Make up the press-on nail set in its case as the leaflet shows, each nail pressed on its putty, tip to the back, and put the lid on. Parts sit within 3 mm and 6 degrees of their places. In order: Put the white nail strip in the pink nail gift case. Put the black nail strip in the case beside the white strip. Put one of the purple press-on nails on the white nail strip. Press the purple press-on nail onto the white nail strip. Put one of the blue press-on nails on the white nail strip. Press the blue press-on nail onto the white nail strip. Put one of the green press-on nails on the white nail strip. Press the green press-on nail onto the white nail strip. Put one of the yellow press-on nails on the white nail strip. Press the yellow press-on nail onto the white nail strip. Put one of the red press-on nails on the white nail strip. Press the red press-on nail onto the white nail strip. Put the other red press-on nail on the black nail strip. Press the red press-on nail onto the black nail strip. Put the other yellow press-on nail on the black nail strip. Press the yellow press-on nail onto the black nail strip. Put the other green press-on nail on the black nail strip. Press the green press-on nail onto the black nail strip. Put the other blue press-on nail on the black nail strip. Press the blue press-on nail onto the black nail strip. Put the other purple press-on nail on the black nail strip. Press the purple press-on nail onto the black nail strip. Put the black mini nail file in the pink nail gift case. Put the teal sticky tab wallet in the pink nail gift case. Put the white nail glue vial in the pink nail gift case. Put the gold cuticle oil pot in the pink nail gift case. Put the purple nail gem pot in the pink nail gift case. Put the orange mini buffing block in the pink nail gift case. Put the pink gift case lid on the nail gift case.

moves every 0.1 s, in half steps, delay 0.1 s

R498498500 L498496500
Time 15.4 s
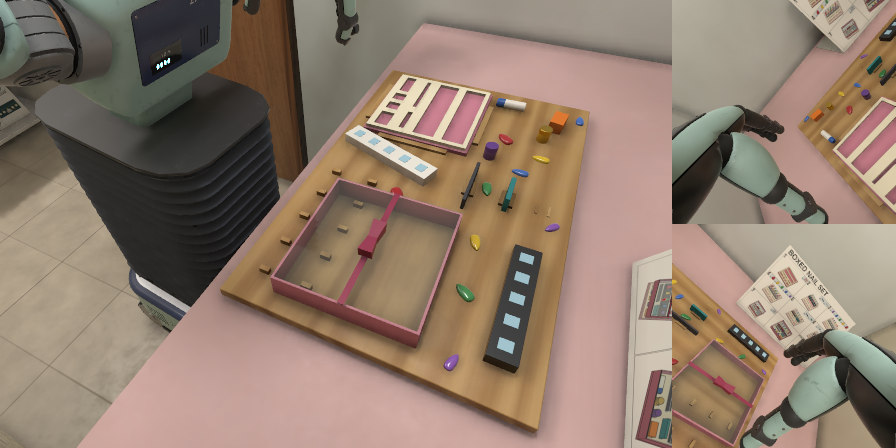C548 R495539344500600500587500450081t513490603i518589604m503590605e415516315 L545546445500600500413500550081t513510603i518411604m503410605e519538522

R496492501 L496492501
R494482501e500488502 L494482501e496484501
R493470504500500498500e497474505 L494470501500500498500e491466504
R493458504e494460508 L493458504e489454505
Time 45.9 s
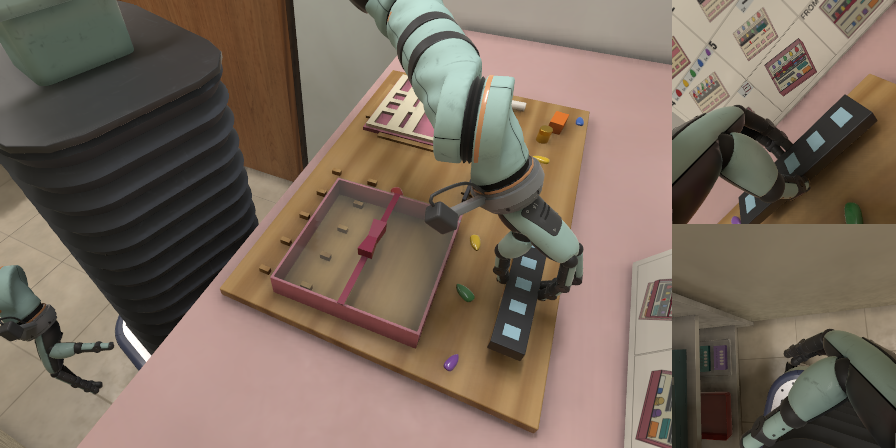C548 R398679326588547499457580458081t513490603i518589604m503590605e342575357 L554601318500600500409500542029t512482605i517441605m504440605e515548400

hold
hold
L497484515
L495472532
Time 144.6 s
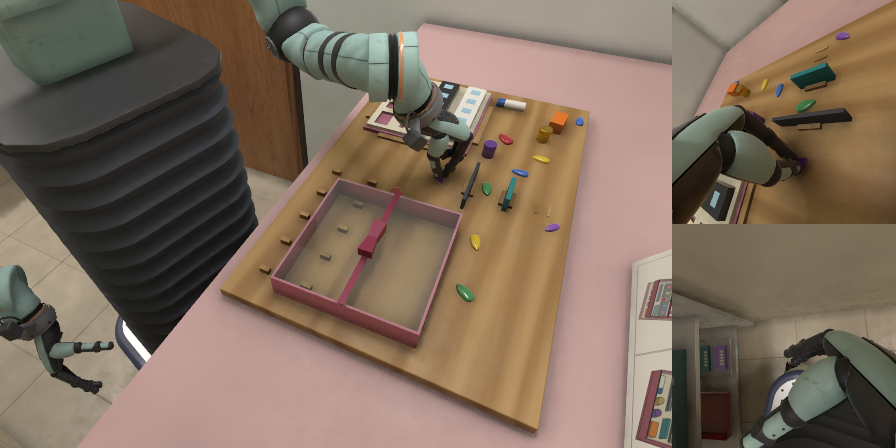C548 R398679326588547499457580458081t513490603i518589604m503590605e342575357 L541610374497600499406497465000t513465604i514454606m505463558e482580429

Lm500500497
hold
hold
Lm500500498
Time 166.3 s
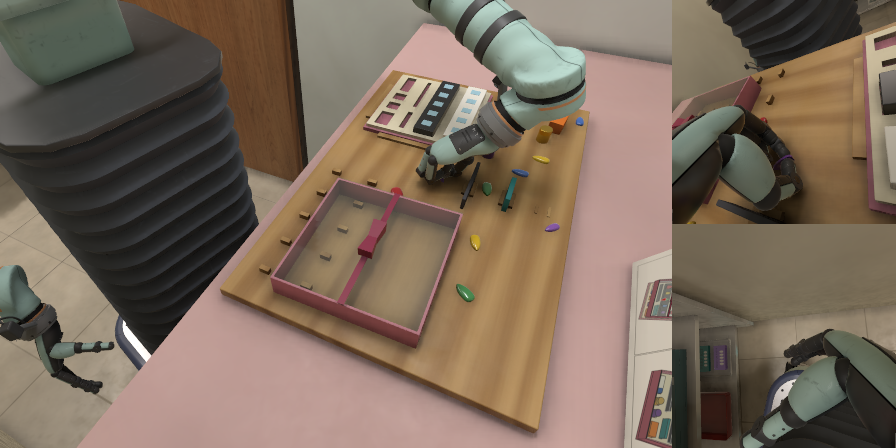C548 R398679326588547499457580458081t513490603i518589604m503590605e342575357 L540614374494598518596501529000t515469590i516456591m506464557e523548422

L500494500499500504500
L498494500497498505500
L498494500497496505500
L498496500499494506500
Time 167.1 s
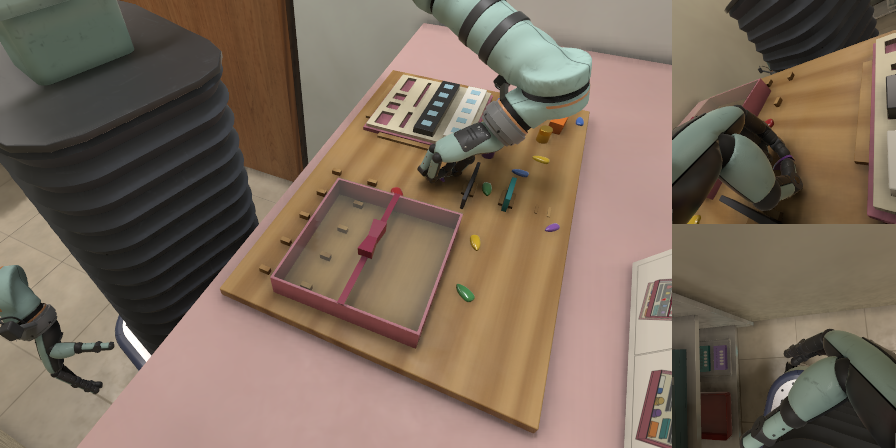C548 R398679326588547499457580458081t513490603i518589604m503590605e342575357 L540613374485598514593509536000t514469590i516456591m506464557e522548421

L498496500497490505500
L498496500499492506500
L496496499499492506500
L496496499497492505500
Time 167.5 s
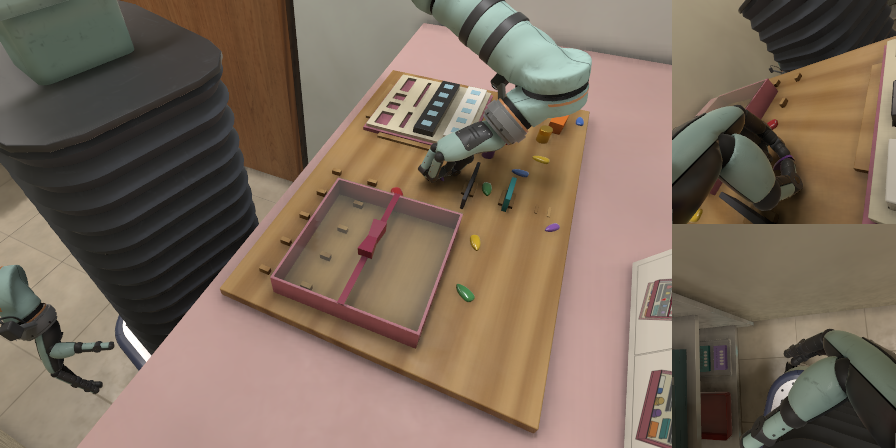C548 R398679326588547499457580458081t513490603i518589604m503590605e342575357 L539613373479597512590514542000t514469590i516456591m506464557e522548422

L498496500497492505500
L498496500497492505500
L496496501497492505500
L496496501497492505500
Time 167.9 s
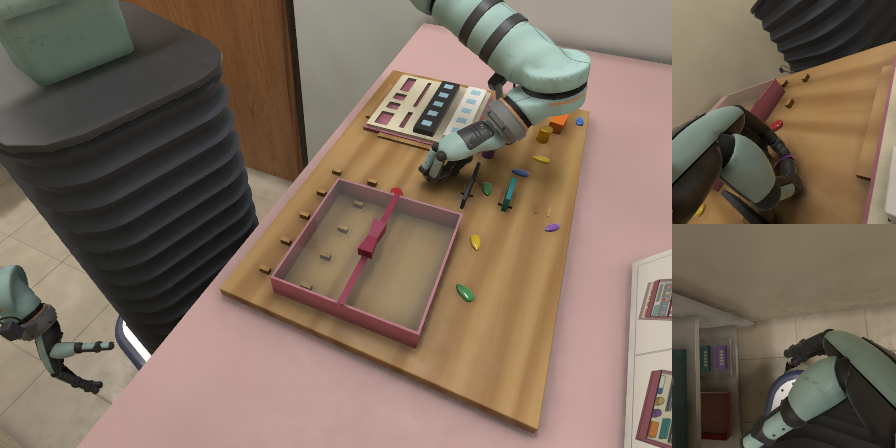C548 R398679326588547499457580458081t513490603i518589604m503590605e342575357 L539613373475596508586518547000t514469590i516456591m506464557e522549423

L498498500497492505500
L498498500497492503500
L496496499497492503500
L496496501497492505500
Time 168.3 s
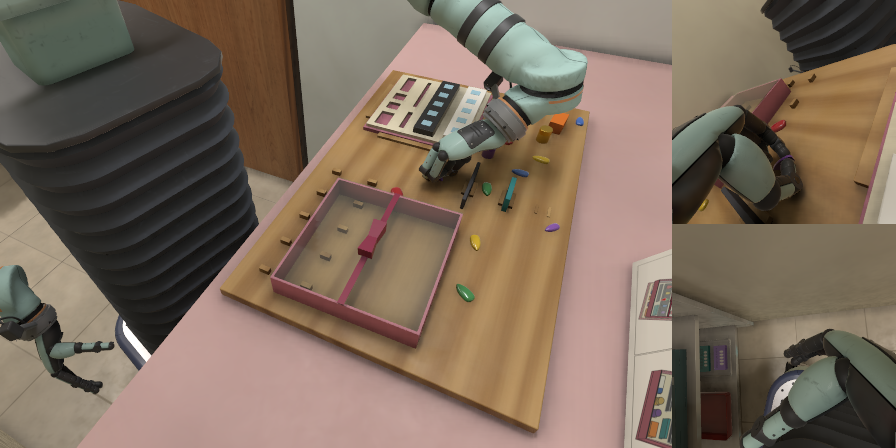C548 R398679326588547499457580458081t513490603i518589604m503590605e342575357 L538613373472596504582522552000t514469590i516456591m506464557e521550425

L496498501497492505500
L498498500497492505500
L498496500497492505500
L496496501497492503500
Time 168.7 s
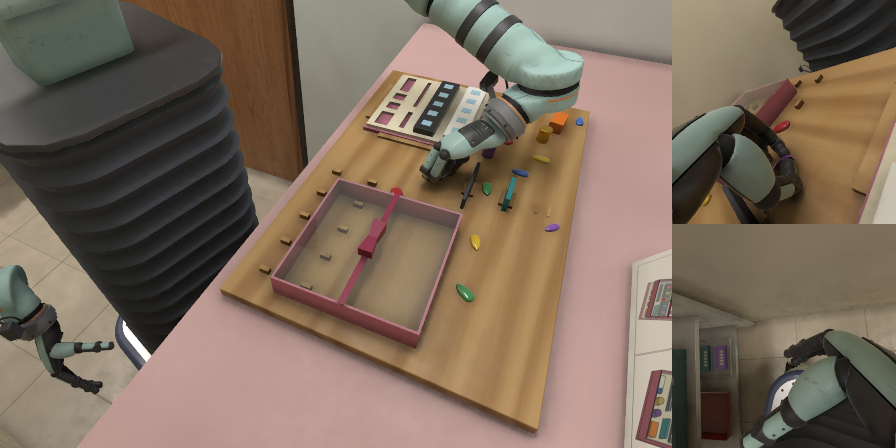C548 R398679326588547499457580458081t513490603i518589604m503590605e342575357 L538613373468595500578526557000t514469590i516456591m506464557e521551426

L496498499497494503500
L498498500499496502500
hold
hold
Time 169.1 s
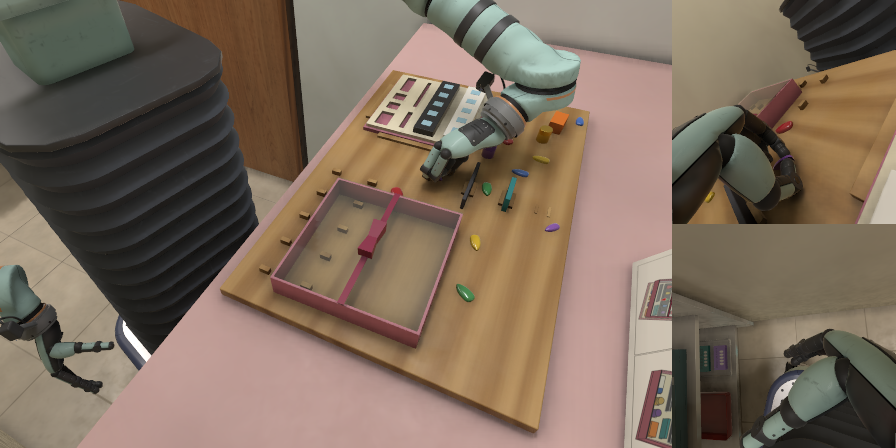C548 R398679326588547499457580458081t513490603i518589604m503590605e342575357 L538613373467594498576528559000t514469590i516456591m506464557e521551427

L501500504505500495500t501499500i500501500
L506500507507500488500
L508498508509500488500t500501500i500499500
L508496508508500490500t500502500
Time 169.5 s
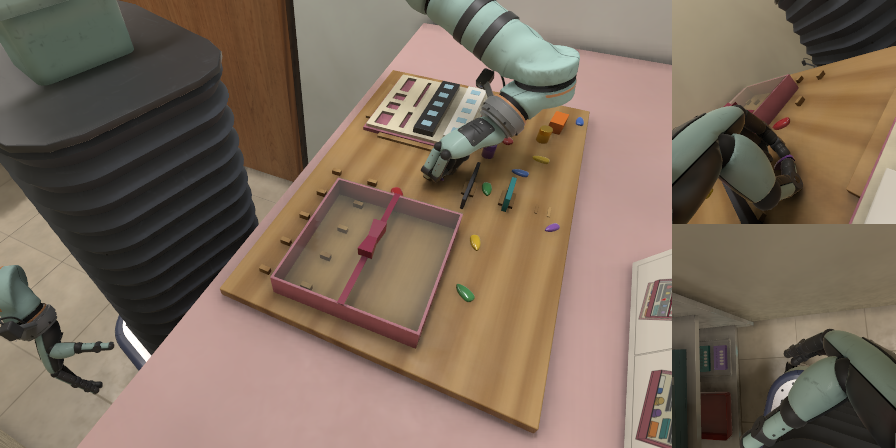C548 R398679326588547499457580458081t513490603i518589604m503590605e342575357 L540613374474596504578519560000t515470590i516455592m506463557e521551429

L508496508504500493500t500502500i500498500
L510496508503500495500t500503500i500497500
L508494506t500505501i499493500m500500501
L505492505501500498500t500504500i499493500m500500503
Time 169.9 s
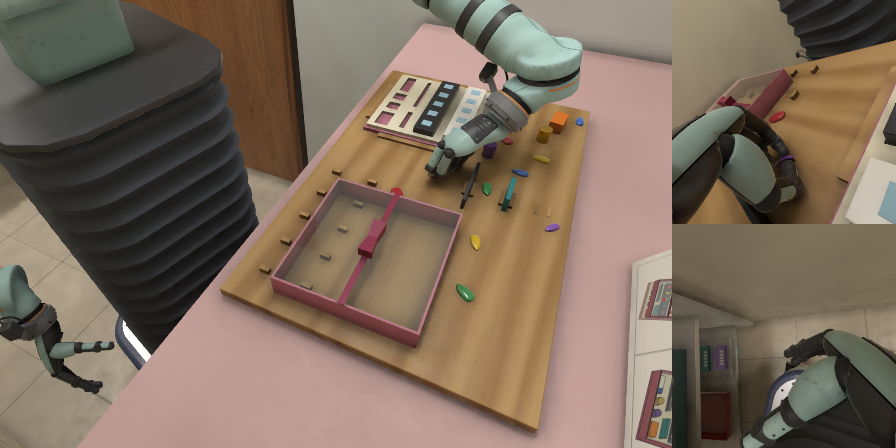C548 R398679326588547499457580458081t513490603i518589604m503590605e342575357 L542613376477597506578515560005t515474590i515450591m506463558e522550430

L503492503503500497500t500502500m500500504
L500490502505500495500
L500484502506500492500m500500502
L500480500508500490500
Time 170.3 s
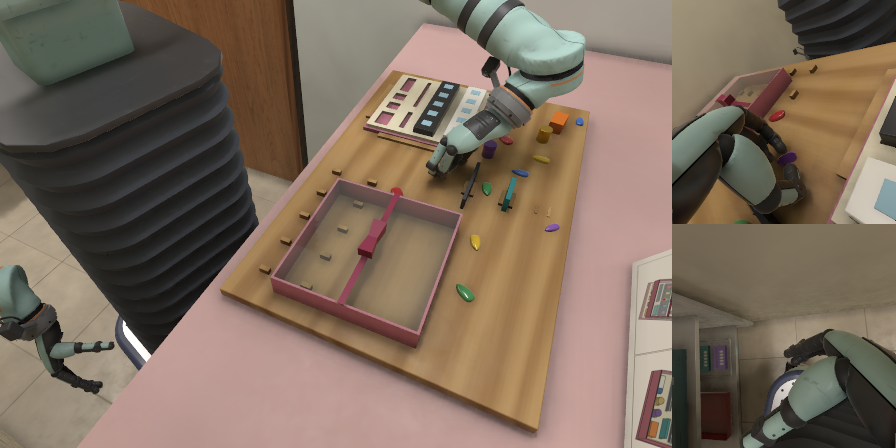C548 R398679326588547499457580458081t513490603i518589604m503590605e342575357 L543611376480598509579510561007t515475590i515446592m506464561e523548432

L499478494506500490500m500500501
L497478486504500493500
L498482484505500495500
L500486484505500495500
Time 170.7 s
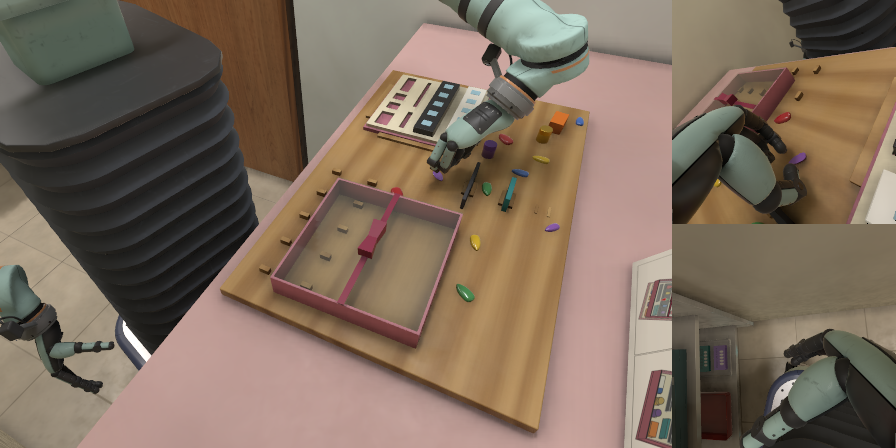C548 R398679326588547499457580458081t513490603i518589604m503590605e342575357 L543607374486598514579502561007t515475590i515446592m506464562e524546433

L500490490
hold
hold
L495502503500506498500
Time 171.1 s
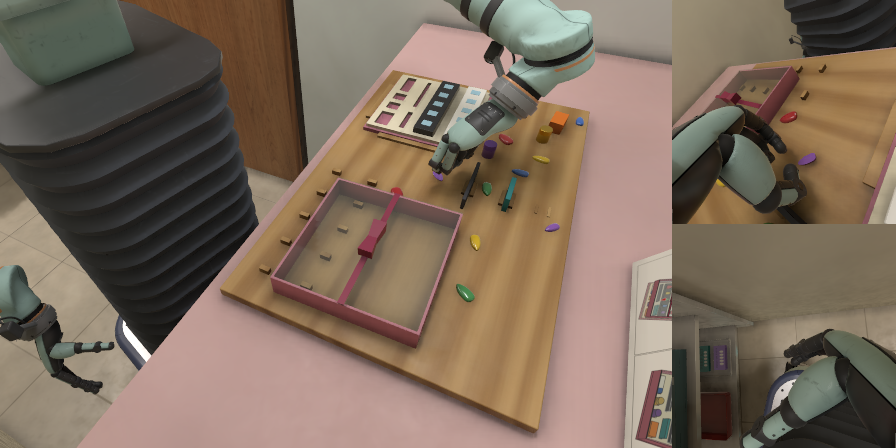C548 R398679326588547499457580458081t513490603i518589604m503590605e342575357 L543607373488598515579501561007t515475590i515446592m506464562e524546432

L489506505500514498500
L487508505500520500500
L489508505502520500500
L489510505502518500500
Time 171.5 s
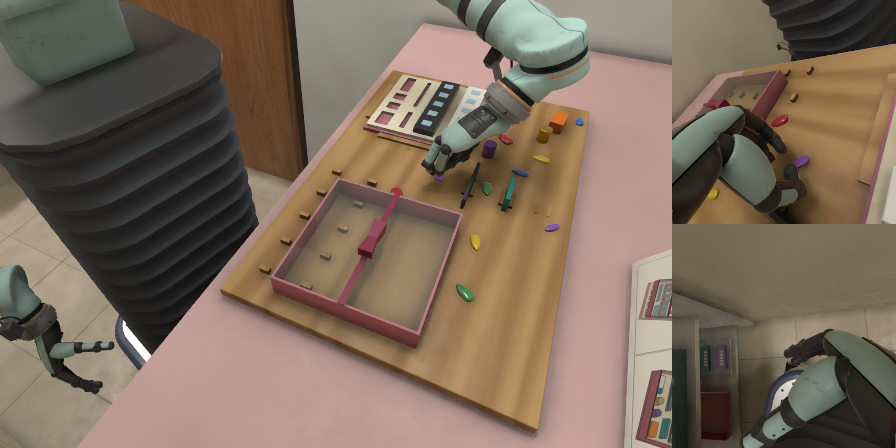C548 R398679326588547499457580458081t513490603i518589604m503590605e342575357 L541609374491598517587500549007t515475590i515446592m506464562e524547430

L489512505500518500500
L491514504500514500500
L493514504500508500500
L497510503
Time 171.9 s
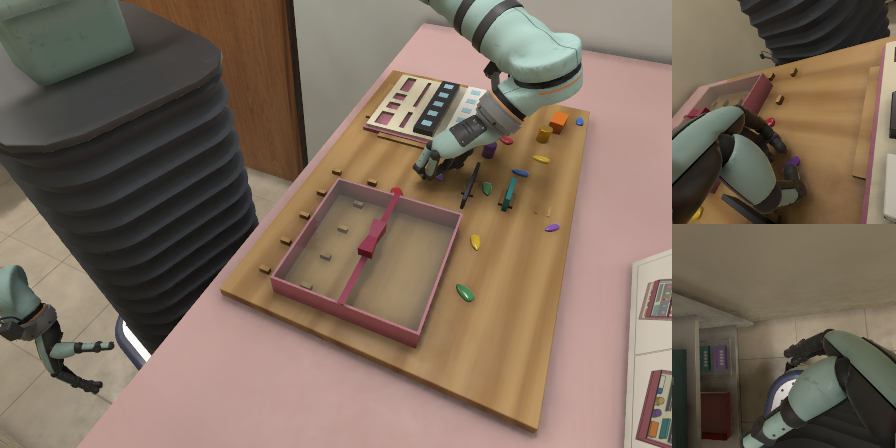C548 R398679326588547499457580458081t513490603i518589604m503590605e342575357 L539612375492598517591500542007t515475590i515446592m506464562e523548428

L499506502
L498502500
hold
Lt500500501
hold
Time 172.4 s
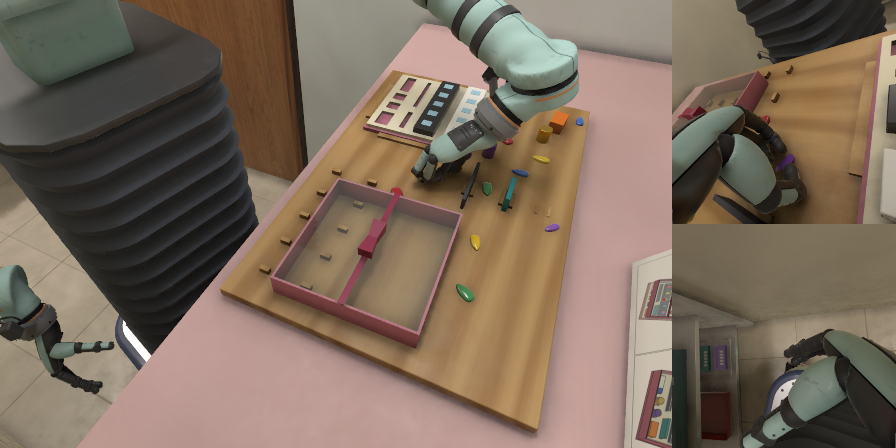C548 R398679326588547499457580458081t513490603i518589604m503590605e342575357 L539614375492598517591500541007t515475590i515446591m506464562e522549427

Lt500498501i500502501
Lt500496500i500505500
hold
L498500500i501505500
Li501505500
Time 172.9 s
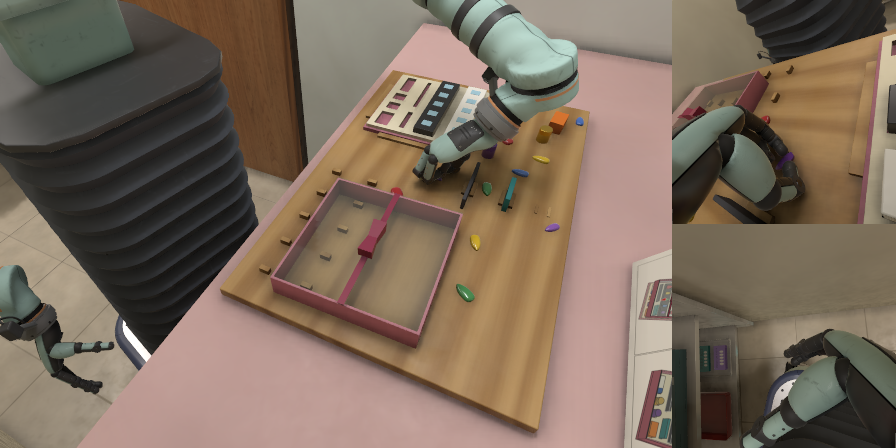C548 R398679326588547499457580458081t513490603i518589604m503590605e342575357 L539614375492598517591500541001t515471590i515451592m506464562e522549427

Lt500502500i500501500
Lt500500499i500501499m500500499
Lt500497499i500503498m500500497
hold
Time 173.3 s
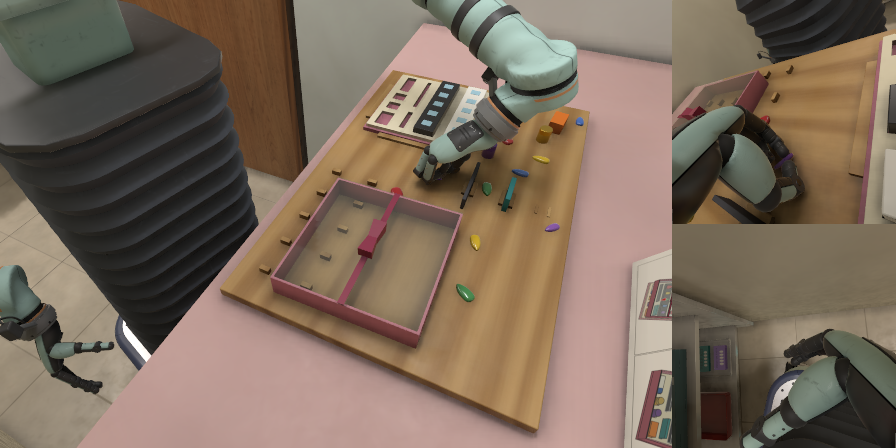C548 R398679326588547499457580458081t513490603i518589604m503590605e342575357 L539614375492598517591500541000t515471589i516454590m506464561e522549427

Lm500500497
Lt500498500i500502500m500500497
hold
Lm500500497
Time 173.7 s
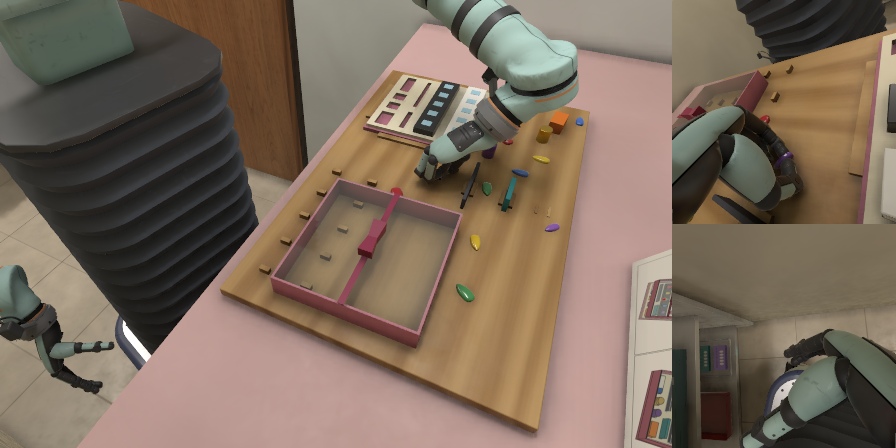C548 R398679326588547499457580458081t513490603i518589604m503590605e342575357 L539614375492598517591500541000t515469589i516455591m506463557e522549427

Lt500499500i500501500m500499498
Lm500499500
Lm500500501
hold
Li500502500
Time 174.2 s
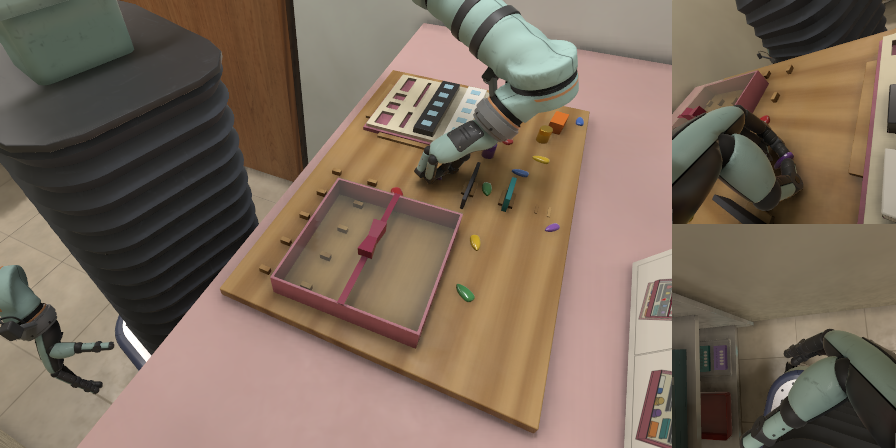C548 R398679326588547499457580458081t513490603i518589604m503590605e342575357 L539614375492598517591500541000t515469589i516455591m506463556e522549427

Lt500498499i500502499
L498498500500500498500
L496498499503500493500t500499500i500501500
L491496498506500490500t500501500i500499500
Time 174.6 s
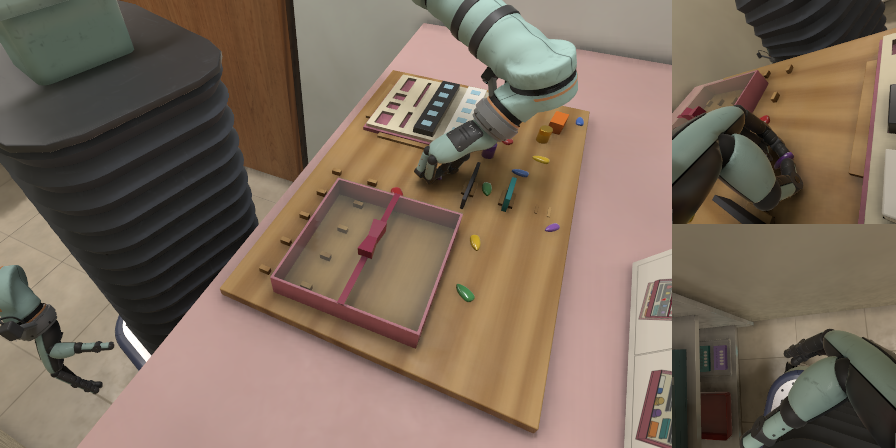C548 R398679326588547499457580458081t513490603i518589604m503590605e342575357 L539614375494598518591498541000t515469589i516456591m506463556e522549428

L489494496506500488500t500502500i500498500
L491494496504500491500t500502500i500497500
L491494496503500493500t500503500i499497500
L493494496503500493500t500504500i499494500m500500502
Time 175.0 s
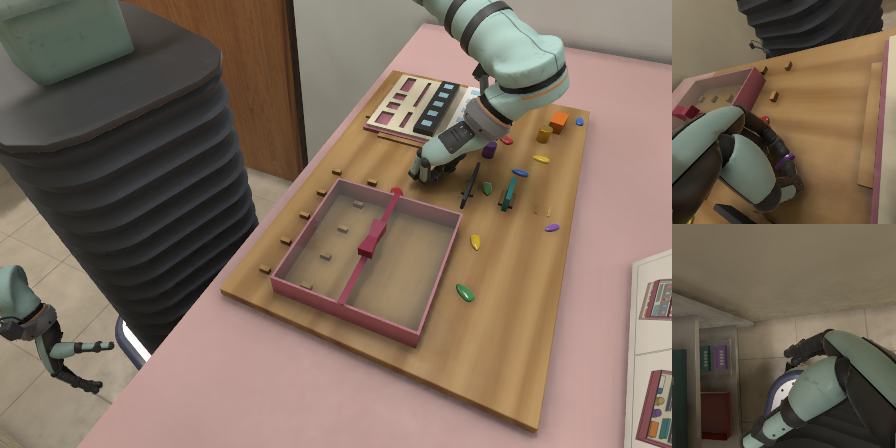C548 R398679326588547499457580458081t513490603i518589604m503590605e342575357 L537613374502598522591489541002t515472589i515452591m506463557e523548430

L493494497503500493500t500502501m500500504
L496494499503500493500i499496501m500500502
L496496499503500493500m499500503
L496496499503500495500m499500503
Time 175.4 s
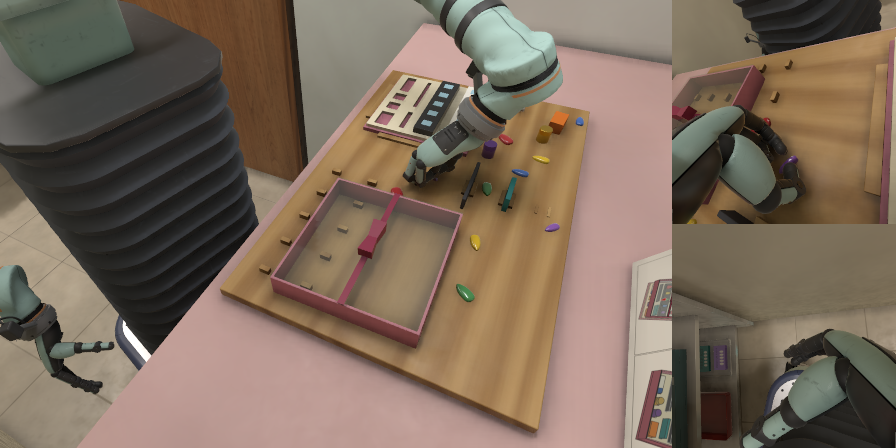C548 R398679326588547499457580458081t513490603i518589604m503590605e342575357 L537613373506597524590484541006t515474590i515448592m506463560e523548431

L496496501501500498500m500500502
Lm500500501
Lm500500501
hold
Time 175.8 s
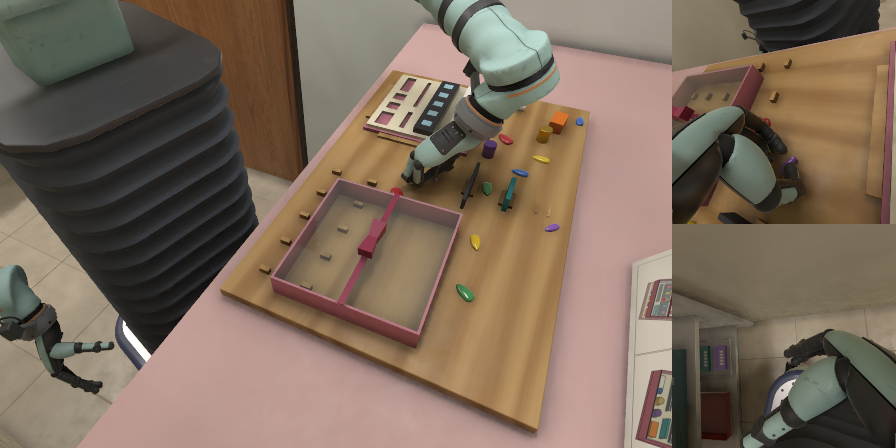C548 R398679326588547499457580458081t513490603i518589604m503590605e342575357 L537613374507597524590483541006t515474590i515447592m505464562e523548431

hold
L498496499
L496496499
L496496499
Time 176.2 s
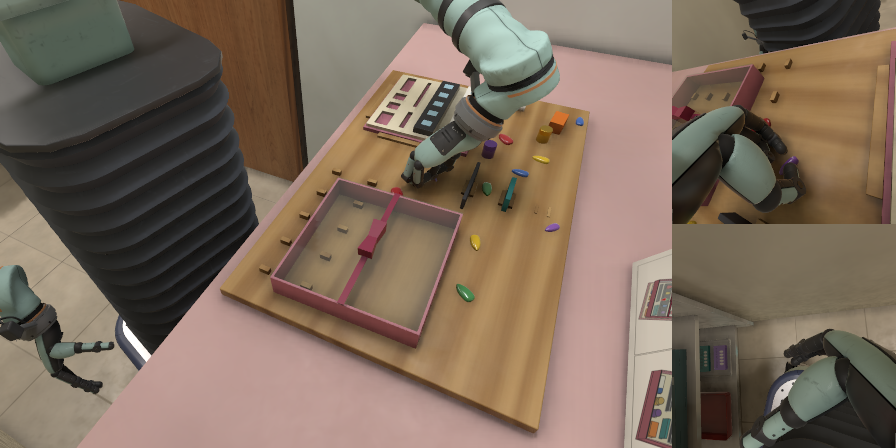C548 R398679326588547499457580458081t513490603i518589604m503590605e342575357 L536613373507597524590483541006t515474590i515447592m505464562e523548431

L496496499
L493496497
hold
hold
